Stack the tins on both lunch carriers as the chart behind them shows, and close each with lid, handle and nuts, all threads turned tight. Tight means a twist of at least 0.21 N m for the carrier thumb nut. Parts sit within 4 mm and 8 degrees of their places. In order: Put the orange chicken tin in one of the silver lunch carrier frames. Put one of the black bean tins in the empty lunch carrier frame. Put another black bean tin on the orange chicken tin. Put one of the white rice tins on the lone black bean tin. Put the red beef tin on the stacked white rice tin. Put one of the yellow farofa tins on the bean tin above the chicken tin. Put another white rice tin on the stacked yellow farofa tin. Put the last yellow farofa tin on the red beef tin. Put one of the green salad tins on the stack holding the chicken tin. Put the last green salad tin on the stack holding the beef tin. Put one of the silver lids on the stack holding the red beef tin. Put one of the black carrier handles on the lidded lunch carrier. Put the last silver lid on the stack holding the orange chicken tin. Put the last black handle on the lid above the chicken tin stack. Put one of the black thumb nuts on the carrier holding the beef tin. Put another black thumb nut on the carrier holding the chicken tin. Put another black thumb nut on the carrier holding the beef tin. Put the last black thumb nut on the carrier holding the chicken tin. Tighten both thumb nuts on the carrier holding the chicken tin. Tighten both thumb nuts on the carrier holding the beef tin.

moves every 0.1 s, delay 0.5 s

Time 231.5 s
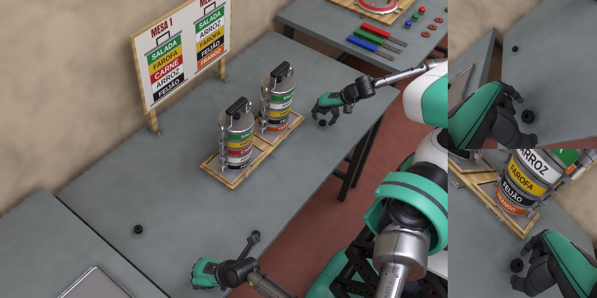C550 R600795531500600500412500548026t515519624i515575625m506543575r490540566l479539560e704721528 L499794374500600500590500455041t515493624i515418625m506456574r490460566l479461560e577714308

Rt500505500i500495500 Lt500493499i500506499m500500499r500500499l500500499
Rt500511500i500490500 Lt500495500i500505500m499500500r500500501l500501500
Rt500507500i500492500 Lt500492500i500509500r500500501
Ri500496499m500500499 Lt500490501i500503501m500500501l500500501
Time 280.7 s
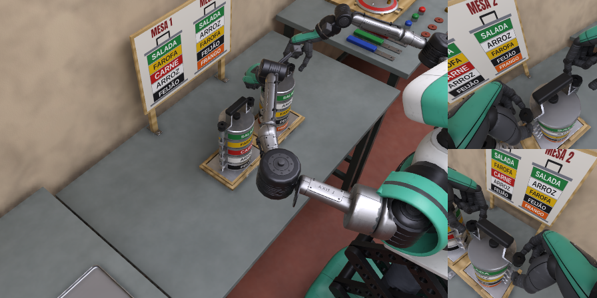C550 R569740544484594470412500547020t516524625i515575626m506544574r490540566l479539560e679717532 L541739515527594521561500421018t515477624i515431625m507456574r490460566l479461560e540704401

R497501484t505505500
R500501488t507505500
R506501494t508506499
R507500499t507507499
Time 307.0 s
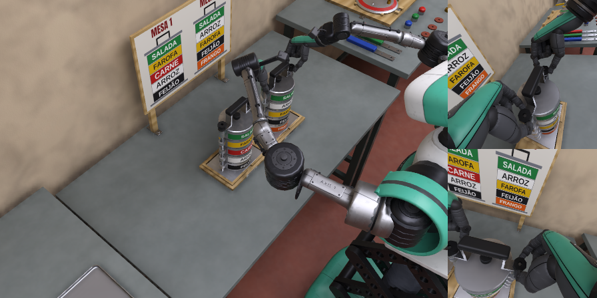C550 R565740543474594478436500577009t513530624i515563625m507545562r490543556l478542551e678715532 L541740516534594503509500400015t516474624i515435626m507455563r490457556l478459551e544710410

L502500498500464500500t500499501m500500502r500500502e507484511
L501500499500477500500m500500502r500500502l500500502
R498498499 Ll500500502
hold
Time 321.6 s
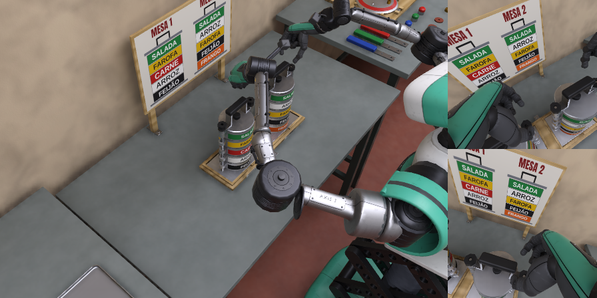C550 R559725536475594476431500572026t515519624i515576625m506544574r490541566l478539560e671711532 L527725498525594523567500426025t515481624i515425625m506457574r490460566l479461560e537699389

R463511457500489501500e464503483 L485537482500501500500
R471518467500491501500 L495533494
R481524478500495500500 L499521499
R492524490500498500500 L501510500
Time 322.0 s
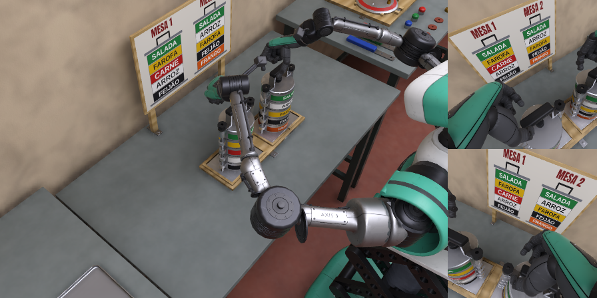C550 R544727518480594472420500560026t515519624i515576625m506544574r490541566l478539560e656710529 L511724479526594522563500422025t515481624i515425625m506457574r490460566l479461560e536701373

R498517496
R501508500 L501500500
R501503500
hold
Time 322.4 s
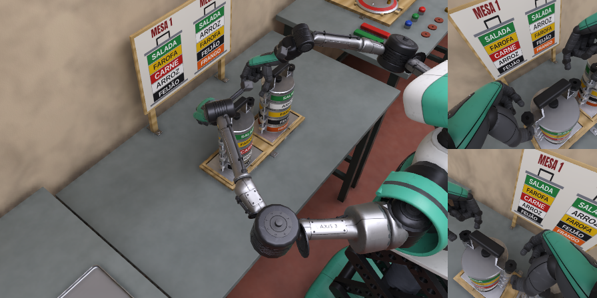C550 R530733503483594470412500548026t515519624i515576625m506544574r490541566l478539560e642711523 L505736472527594521562500421025t515481624i515425625m506457574r490460566l479461560e536706365

hold
R506500488t500505500i500496500 L500500512500501500500t500495500i500504500
R511499478 L500501522
R508499487i500496500 L501501514t500499500i500501500
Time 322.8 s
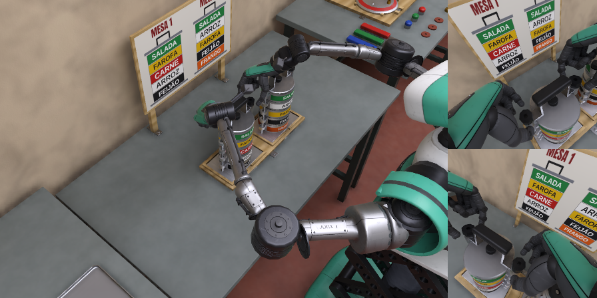C550 R529739501484594470412500547026t515519624i515576625m506544574r490541566l478539560e640715521 L505738472527594521562500421025t515481624i515425625m506457574r490460566l479461560e536707364

R501500504m500500499l500500499 L499500496t501493499i500502500m500500499r500500499l500500499
R500500514t501507499i501487498m500500497r500500498l501501498 L493499486t501486497i501508498m500500497r500500497l500500498
R505500515500500500500t501514497i501482496r500500497l501500497 L488499487t500481496i502515497m500500497l501500497
R512500513t501514496i501482495m500500497r500500497l501501497 L484499494m500500497r500500497
R513500510t501511497i502479495m500500497r500500497 L484498498m500500497r500500497l501499497
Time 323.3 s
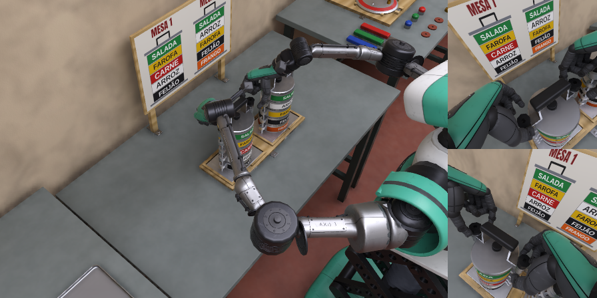C550 R531739496484594470412500548022t515522624i515575626m506544575r490541566l478539560e641715522 L505739476527594521561500421025t514482625i515428625m506457574r490460566l479461560e535708368

R494500513t499488503i500496500m500500502r500500502l500500502e495497498 L500498486t496497500i498489503m500500502r500500502l500500502
R472499515m500500502r500500502l500500502e478493488 L518499474t500497500m500500502r500500502l500500502
R474498506 L520499481t501504501m500500502
R491498492m500500502r500500502l500500502 L510499499t500502500m500500502r500500502l500500502
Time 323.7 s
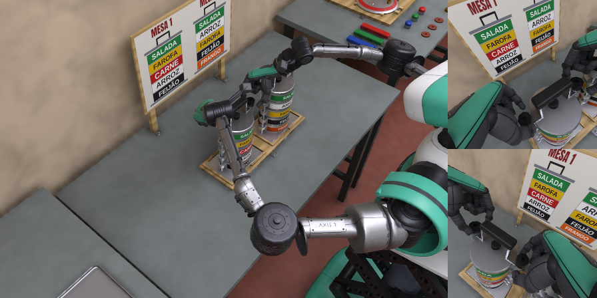C550 R531739499483594470412500547014t516530623i516574626m506544572r490541564l479539558e642716523 L504739474527594521561499421018t520479624i516436623m506457571r490460564l479461558e536708367

R499499485i500501500 L509500513
R496500485t506501500 L513500513i501506499m500500502
R488500487t508502500 L517500505i501506499
R487500490t509506500 L514500500i501507499m500499501
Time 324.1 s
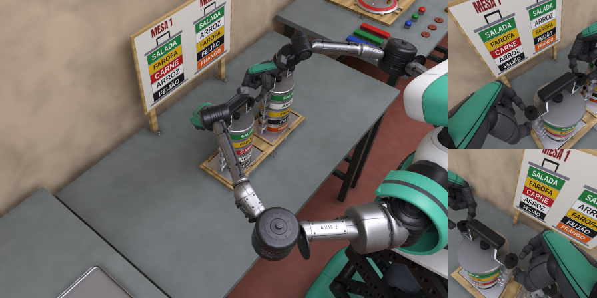C550 R529740505484594470412500547013t515528624i515568625m507543572r490540564l479539558e641715522 L504739469527594521561500421015t514474624i515431625m506457572r490460564l479461558e536709361

R506499485t509510499 L497500513i501507499e498496515
R527499482t506511499 L480500527i501508499
R526500493t501505499 L481499519
R510501508t497499500 L491500500i500499500
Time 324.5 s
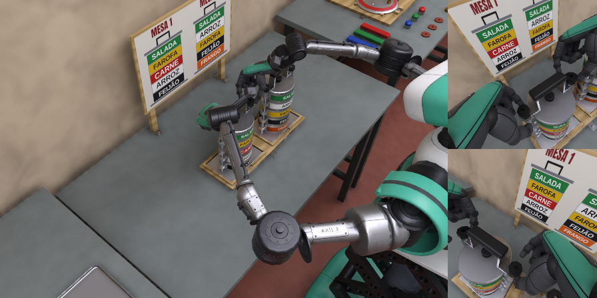C550 R527739502484594470412500547023t509519624i515570625m507543574r490540566l479539560e639714520 L508739471527594521561500421020t514476624i514426626m506457573r490460566l479461560e536709362

R502500516 L491499487t500497500i499497501
R505500517i499497500 L487499486t498497500
R512500514t499499500 L484499494t496496499
R514500511i499492499 L487499499t496494499
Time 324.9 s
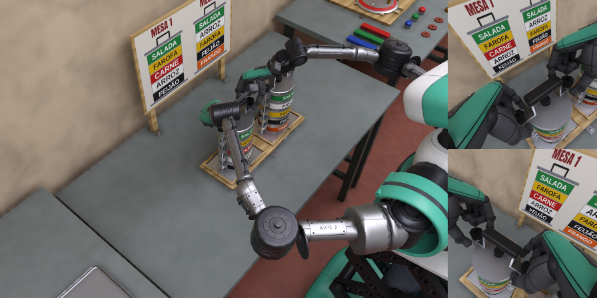C550 R528739495483594470412499547017t519525624i515570625m507543574r490540566l479539560e640714521 L507739475527594521561500421017t514476624i515432625m506456574r490460566l479461560e536707367

R494500515i499489498 L503499487
R473500518i500488498 L520499472t499493499
R475499507i500495499 L519499479t500497500
R491499492i500501500e493495496 L509500499t501501500
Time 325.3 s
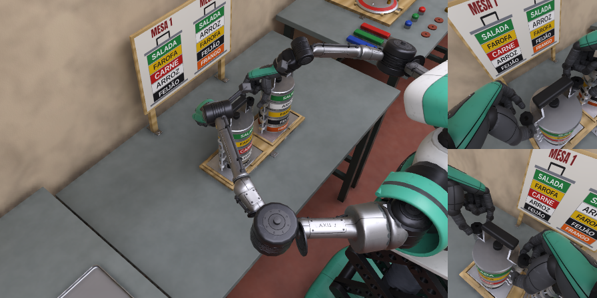C550 R531739499483594470412499547021t516524624i516576626m507543574r490540566l479539560e643715523 L504739473527594521561500421022t518480625i515430626m506456574r490460566l479461560e536708367

R498500486i500503501 L508500513i501504499
R495500486 L513500514t501502500e499496506
R488500488t506505500 L517500507i502505499
R488500490t507507500 L515500499i502507499
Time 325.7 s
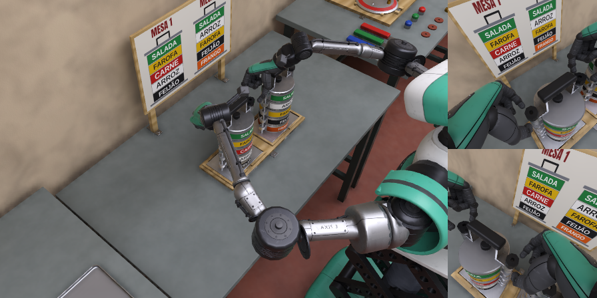C550 R529739505484594469412500547017t516524624i515568625m507543574r490540566l479539560e641715522 L504739469527594521561500421017t514475624i515430626m506456574r490460566l479461560e536709362

R507499486t506510500 L498500500
R528499482t504511500 L482500504i500509498
R526500492t500505500 L481500505
R509500506t498499500 Li499505499
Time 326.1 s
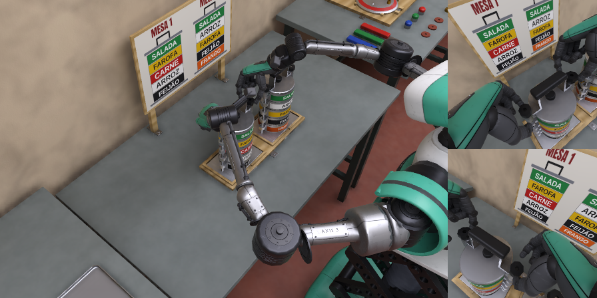C550 R527739502484594470412500547023t510518624i515570626m507543574r490540566l479539560e638714520 L508739470527594521562500421020t514476624i514425626m506456574r490460566l479461560e536708361

R501500515t497497500i500497499 Li500502500
R505500516t498497500 Li500499501
R513500514i499497499 Li500498501
R514500510 Li499497500
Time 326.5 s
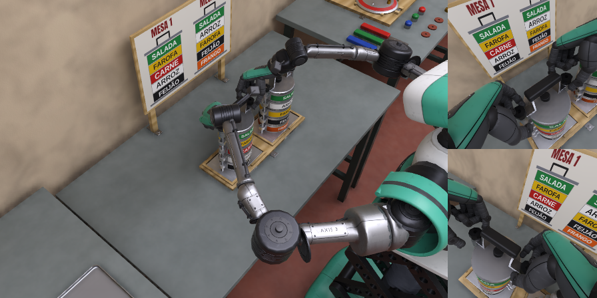C550 R529739496483594470412499547016t518525625i515570626m507543574r490540566l479539560e640715521 L508739471527594521561500421019t515476624i516430625m506456574r490460566l479461560e536708363

R495500514i500492499e496496498
R473499517i501491499e478493488 Li500499500
R474499508i501496500
R490501494i500501500
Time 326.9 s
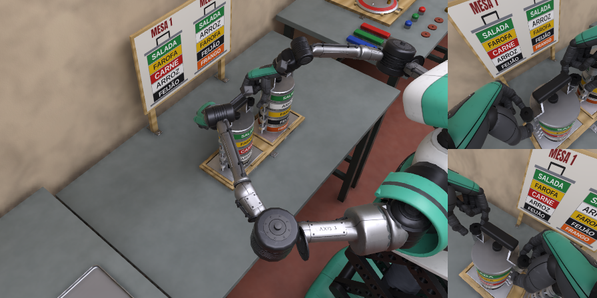C550 R531739499483594470412499547019t515524625i515574626m507543574r490540566l479539560e642715523 L505739471527594521561500421017t515477624i516433625m506456574r490460566l479461560e536708364

R498501486
R498501485t504503499
R501501488t506504499
R507500494
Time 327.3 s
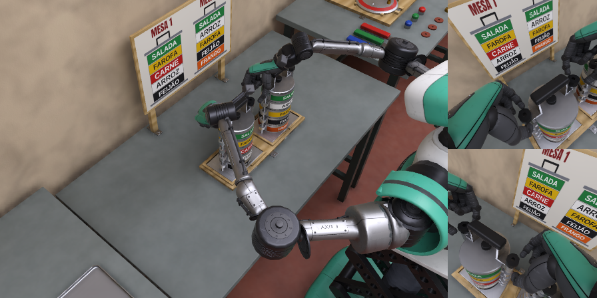C550 R530739505483594470412500547018t515523625i515569625m507543574r490540566l479539560e642714522 L506739472527594521561500421019t515477624i515430625m506456574r490460566l479461560e536708364

R508500499t505505500
Rt502502500
Rt499499500 L501499500
hold
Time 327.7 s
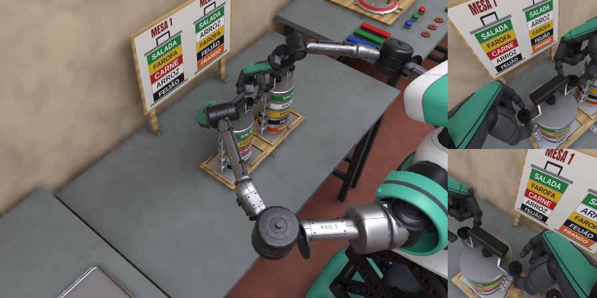C550 R527739502484594470412500547021t511520624i515570625m507543574r490540566l479539560e639714520 L506739472527594521561500421019t515477624i515430625m506456574r490460566l479461560e536708364

hold
R506500488 L499500513
R511501480 L499501523
R507502488 L500501515
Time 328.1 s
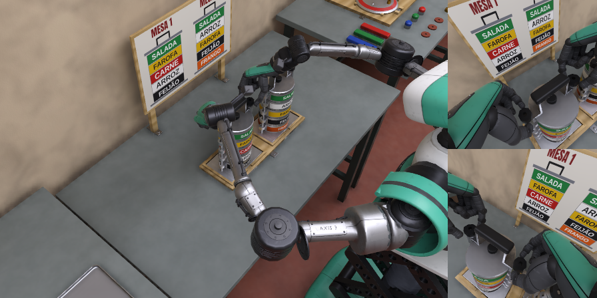C550 R529739500483594470412499547016t517525624i515570625m507543574r490540566l479539560e641715522 L506739472527594521561500421019t515477624i515430625m506456574r490460566l479461560e536708364

R501502505t499500501 L499500497t501494500
R500501514i500493500 L493500487t501492499
R505501516i499494500 L488500488t499493499
R512501513i500493499 L484499495t497494499
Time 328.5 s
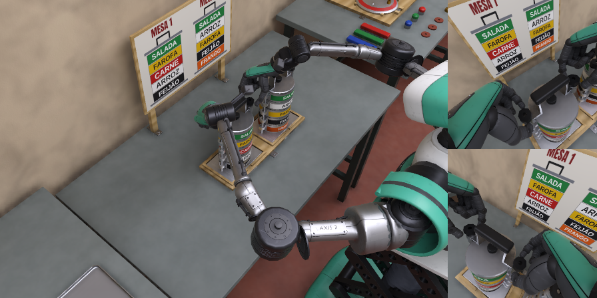C550 R530739499483594470412500547018t516524624i515571625m507543574r490540566l479539560e641715522 L505739473527594521561500421019t515477624i515430625m506456574r490460566l479461560e536708365

R513501510i500491499 L485499498t496492499
R493501513e496496498 L502499486t496490498e502497484
R472500517i501489498 L519500473t499489498
R475499507i500497499 L519500480t501495499
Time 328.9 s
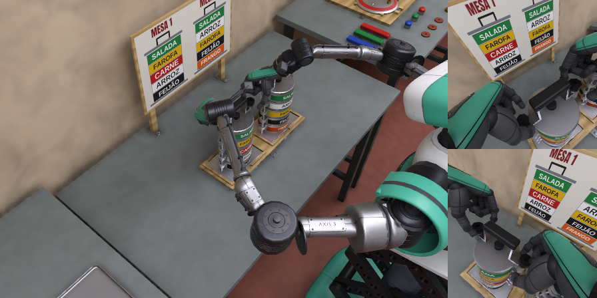C550 R531740497483594470412499547020t515523624i516574626m507543574r490540566l479539560e642715522 L505739475527594521561500421022t517480625i515430625m506456574r490460566l479461560e535709367

R492499492i500503500 L510500499t501502501
R499499486i500505501 L509500513t501505501
R495500485t506502500 L513500513i501505500
R488500487t507503499 L517500506
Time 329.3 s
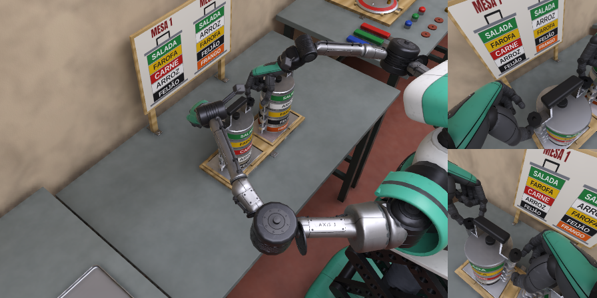C550 R533740503483594470412500547018t515524625i515570626m507543574r490540566l479539560e644715524 L501739472527594520561500421019t514477624i515430625m506456574r490460566l479461560e536709366

R487500489t509506499 L515500501i501507499
R506499485t508510499 L498500513i501508499
R527498483t505511499 L481501527
R526499493t500504500 L481500519i500505499
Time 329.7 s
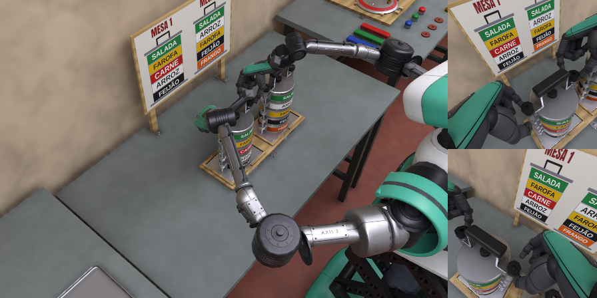C550 R527740503484594470412500547020t510521625i515569625m507543574r490540566l479539560e639714521 L506739469527594521562500421018t514474624i514426626m506456574r490460566l479461560e536708361

R510500508t497499500 L491500500i499499500
R502500515e505497503 L492499487i500497501
R505500516 L487499487t498496500
R513500514t499499500i499495499 L484499494t496495499i500498500
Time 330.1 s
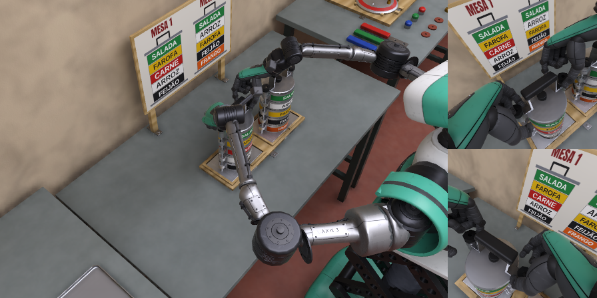C550 R525740498484594470412500547020t517522624i515570626m507543574r490540566l479539560e637714519 L510739472527594521561500421019t515477624i515429625m506456574r490460566l479461560e536708363

R514501511i498492499 L486500498
R494501515i499489498 L503499486t496492499e502497485
R472500518i500490498 L520499473t499492499e505497467
R474499506i500497499 L519499480t500496500
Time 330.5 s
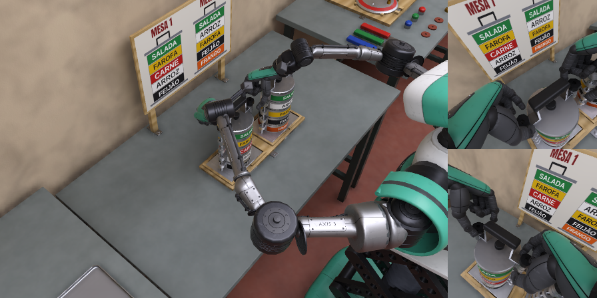C550 R531740497483594470411499547019t516525624i516574626m507543574r490540566l479539560e642715522 L505739475527594521561500421021t518480625i515431625m506456574r490460566l479461560e535709367

R491499491i500502501 L510501500t502501500
R499499485 L508501513t501503500i500504499
R495501485t506502501 L513500514t501503500i501505499
R488500487t507503501 L517500506
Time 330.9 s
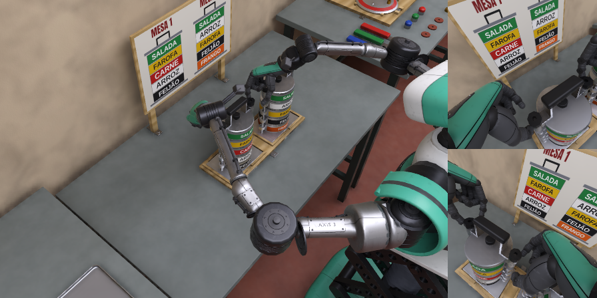C550 R533740503483594470412500547018t515524624i514571625m507543574r490540566l479539560e645715524 L501739472527594520561500421020t514477624i515430625m506456574r490460566l479461560e536709366

R487500489t509506501 L514500501i501506500
R506500485t509510500 L497501512i501507500
R527499482t505511499 L480501527
R525500493t500504499 L481500520i500505499
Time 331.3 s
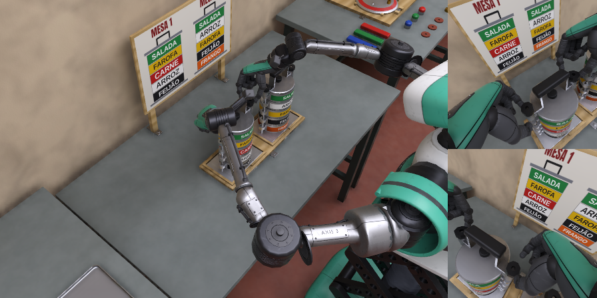C550 R527740503484594470412500547020t509521624i515570625m507543574r490540566l479539560e639714521 L506739469527594521562500421019t515475624i514426625m506456574r490460566l479461560e536708361

R510500508t497499500 L492499500i499499500
R502500515e505497503 L492499487t500495500i500497500
R506500516t498498500i499497499 L487499486i500497500
R513500514i499495499 L484499494t497495499
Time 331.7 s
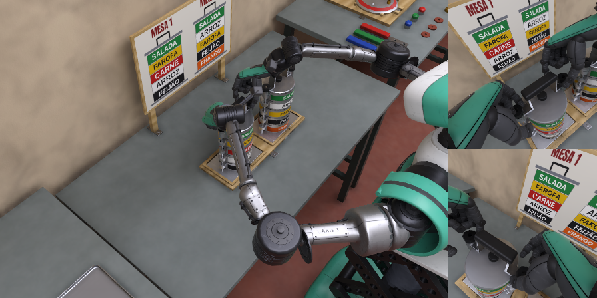C550 R525740498484594470412500547020t517521625i515570626m507543574r490540566l479539560e637714519 L510739472527594521561500421019t515477624i515429626m506456574r490460566l479461560e536708363

R514501511i499492499 L487499501t496493499
R493500514i500489498 L503499500e501496496
R472500517i501489498 L518499495t498491498
R474499507i501496499 L518500494t502491499
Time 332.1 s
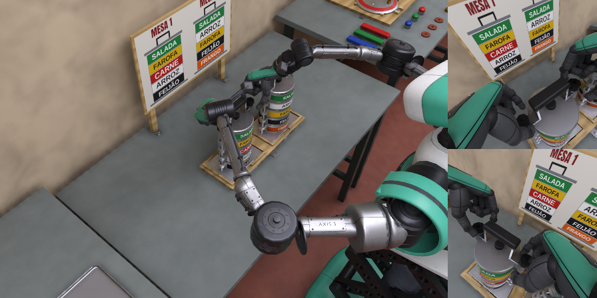C550 R531740497483594470411499547019t516524625i516574626m507543574r490540566l479539560e642715522 L505739475527594521561500421021t518480625i515431625m506456574r490460566l479461560e535709367

R491500493i500502501 Lt504495499
R499500486 Lt503501500
R497501485t504504500 Lt502504501
R501501489t505504500i500501500 Lt501504501
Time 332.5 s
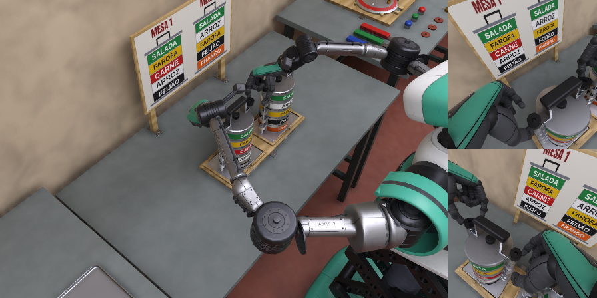C550 R533740503483594470412500547019t516524625i514571625m507543574r490540566l479539560e645715524 L501739473527594520561500421022t512480625i515430625m506456574r490460566l479461560e535709367

R507500494t506505500
R508500499t505505499
Lt500501500
Rt499499500
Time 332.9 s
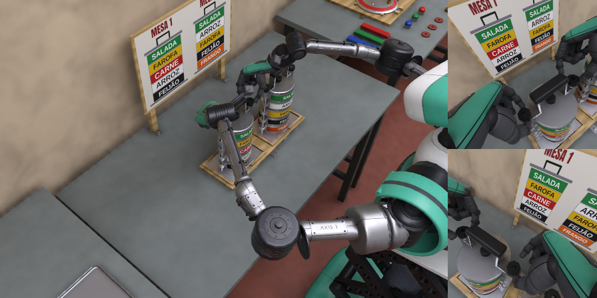C550 R527739503484594470412500547021t511521624i515569625m507543574r490540566l479539560e639714521 L506739472527594521561500421014t514472623i515430625m506456574r490460566l479461560e536708364

hold
hold
R506500489t499499500 L499501513
R511501480 L499501523
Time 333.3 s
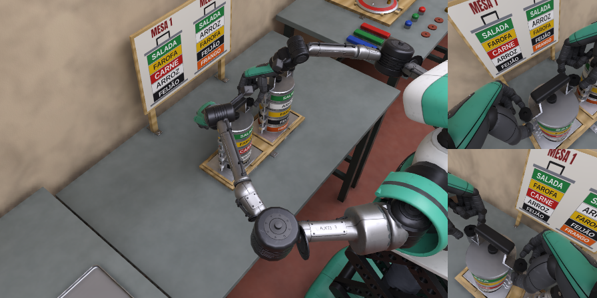C550 R528740500483594470412499547017t517524624i515570625m507543574r490540566l479539560e640715521 L505739472527594521561500421018t515476624i515430625m506456574r490460566l479461560e536708364

R508501489 L500501515
R501502505i501494499e502497501 L499500497
R500501515i500492499 L493500487t500492499
R505501516i499493499 L488500488t498493499
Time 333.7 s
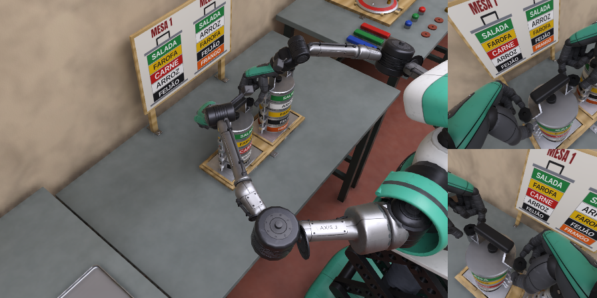C550 R529740500483594470412500547018t516524624i515570625m507543574r490540566l479539560e641715522 L506739472527594521561500421019t515477624i515430625m506456574r490460566l479461560e536708364

R513501513i499493499 L484500495t497493499
R514501510i500491499 L486499498t496492499
R494500513i501488498 L502499486t496490499
R472500517i501488498 L519499473t499489499
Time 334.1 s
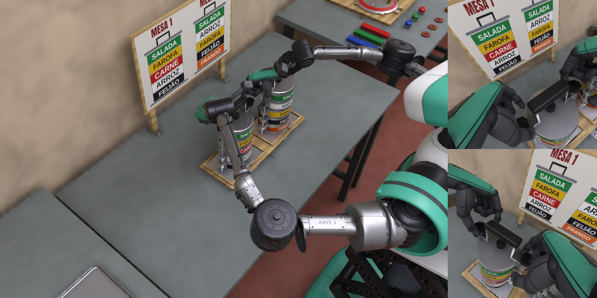C550 R531740496483594470412499547021t515523624i516574626m507543574r490540566l479539560e642715522 L506739476527594521561499421023t517481625i515430625m506456574r490460566l479461560e535708368

R474499507i500496499 L519499480t500495499
R491499492i500503501 L510500499t501502500
R499499485i500505501 L509500513t501505501i500504500
R495500485t505503500 L513500514i501505500
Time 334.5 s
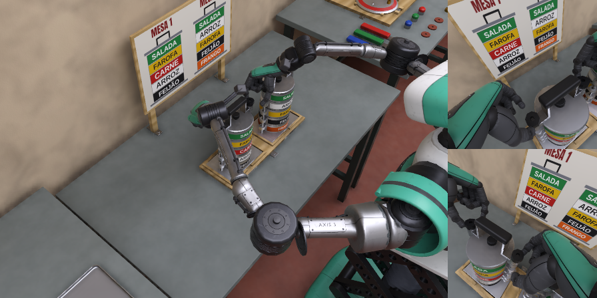C550 R534740501483594470412499547021t515523624i514575626m507543574r490540566l479539560e646715524 L501740473527594521561500421023t515481625i515430625m506456574r490460566l479461560e535709368

R488500488t507504500 L517500506i501506500
R487500490t508507500 L514500501i501507500
R507500486t508511499e505498504 L496501512i501507499e498496514
R527500482t504512499e522500515 L480501527i501507499
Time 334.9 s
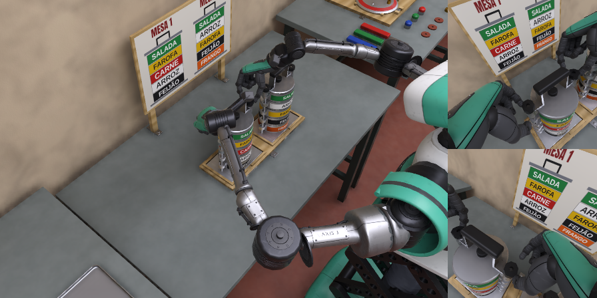C550 R527740504484594470412500547019t510521624i515566624m507543574r490540566l479539560e639715521 L506739467527594521562500421016t514472624i514426625m506456574r490460566l479461560e536709360

R526500493t500505499 L481500519i500503499
R510500508t498499500 L492499500i500498500
R502499516t497497501 L492499487t500496499i499497500
R505499516 L487499487t497495499
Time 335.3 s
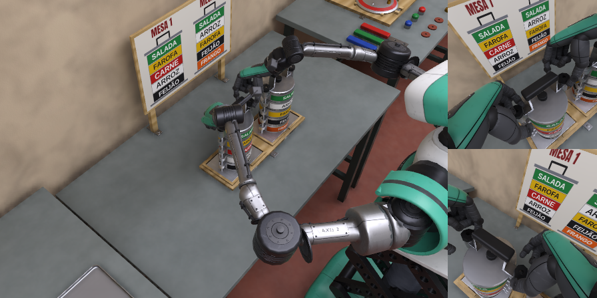C550 R524740500484594470412500547025t515516625i515570625m507543574r490540566l479539560e636714518 L511739471527594521561500421020t514477625i515427626m506456574r490460566l479461560e536709361

R512500513 L484499495
R513500511t499499500i498493499 L486498498t496494498
R494500515i499489499 L503498486t498493498
R473500518i500488499 L520499472t500493498
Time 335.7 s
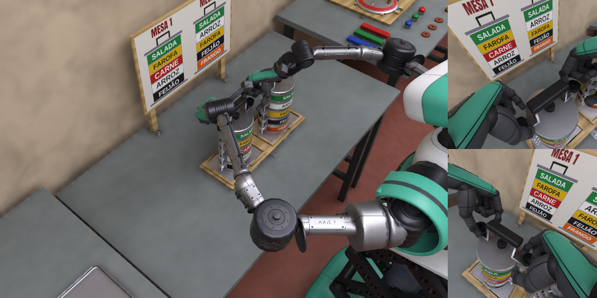C550 R531740496483594470412499547016t517527624i516572626m507543574r490540566l479539560e642715522 L506740476527594520561499421021t517480625i516432625m506456574r490460566l479461560e535708368

R475499507i501495500 L519499480t501497500
R491499492i500501500 L510500500t501502501
R498500485i500503500 L508500513e498496510
R495501485t507504500 L513500514i501504500
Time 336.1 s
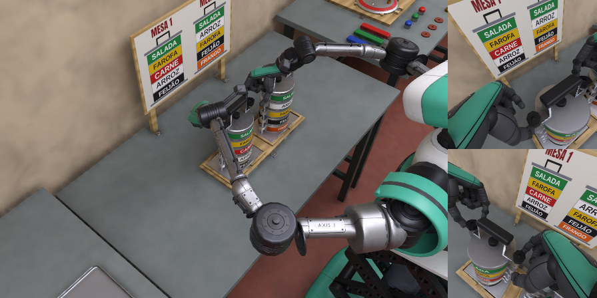C550 R534740501483594470412499547022t515524625i514578626m507543574r490540566l479539560e645715524 L500740473527594521561500421022t514480625i515430625m506456574r490460566l479461560e535709368

R489500488t508506499 L518500506
R488500491t508509499 L516501502i502508499
R507499486t506511499e506496504 L498500513i502510499
R528499482t503511499 L481500527i501511499
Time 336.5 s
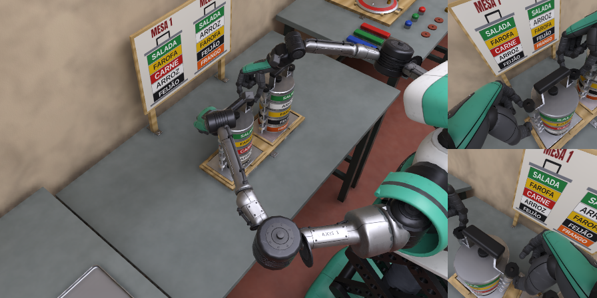C550 R527740504484594470412500547020t509520624i515568625m507543574r490540566l479539560e639715521 L506739467527594521562500421018t514474624i514427625m506456574r490460566l479461560e536709360

R526499493t499503500 L482500519i501507499
R510501508t497498500 L492500500i500499500
R501500516t497496501 L491499487i499496501
R505500517t498497500 L487499487t497496500
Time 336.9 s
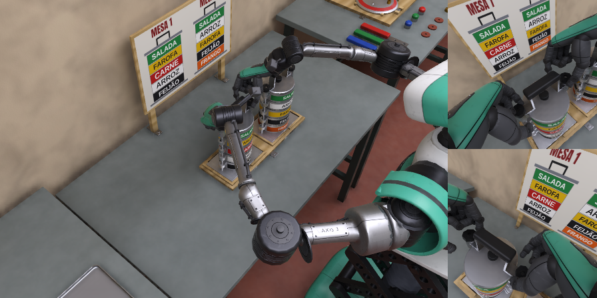C550 R524740500484594470412500547024t516518625i515570625m507543574r490540566l479539560e636715519 L511739471527594521561500421021t515476624i514424626m506456574r490460566l479461560e536708361

R512500514i499495499 L484499494i499498500
R513500511i499493499 L487499499t496494499
R494500514i500490499 L503499486t497493499
R473500518i501489499 L520499472t498492498
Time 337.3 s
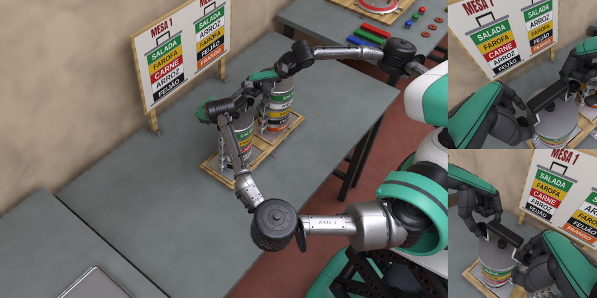C550 R531740496483594470412499547017t517526624i516572626m507543574r490540566l479539560e642714522 L506740476527594520561499421020t518479625i516434625m506456574r490460566l479461560e535708368

R475499507i501495499 L519500480t500496499
R491499492i500501500 L510500500t501501500e500496499
R498500485 L508500513t502503501
R497501485t507504501i500503501 L511500514i501504500
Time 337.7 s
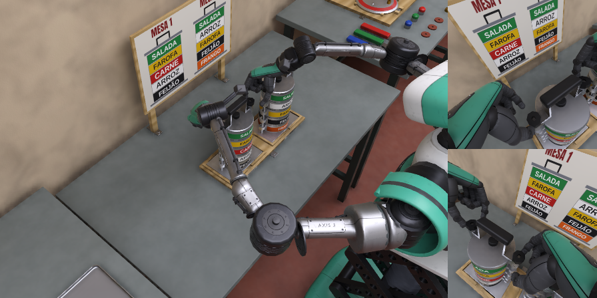C550 R534740501483594470412499547022t515523624i514577626m507543574r490540566l479539560e645715524 L500740473527594521561500421023t515481625i515430625m506456574r490460566l479461560e535709368

R501500489t508505500 L505500510
R508500494t509507500i500501500 L495500506i502507499
R508500499t507507500 L492500503i502507499
Rt502504500
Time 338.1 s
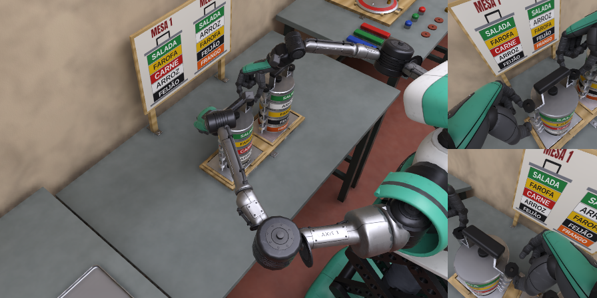C550 R527740504484594470412500547020t510521624i515568625m507543574r490540566l479539560e640714521 L506739467527594521562500421018t513474624i514427625m506456574r490460566l479461560e536709360

R501500500t498499500 Li499499500
Rt497498500
L500499499
hold
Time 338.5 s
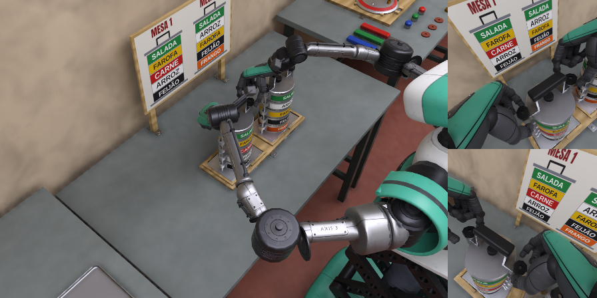C550 R528740500484594470412500547020t516522625i515570626m507543574r490540566l479539560e640715521 L507739472527594521561500421019t515477625i515429626m506456574r490460566l479461560e536708363

hold
L500499500
hold
hold
